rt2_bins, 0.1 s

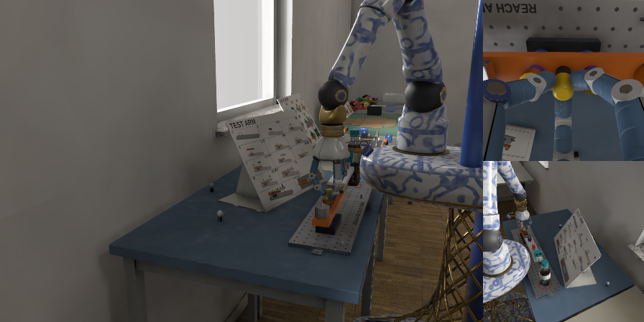R 274 299 112, 0 -1 -100, 48 87 -1, 17, tips 0 -17 146, 15 7 146, -14 8 146. Base. Camera 86 1329 445, 38 -89 -24, -92 -39 -2

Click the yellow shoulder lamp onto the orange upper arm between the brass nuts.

0 130 124 135 128 128 127 221 128 126 128 129 129 128 127 129 128 128 128 128
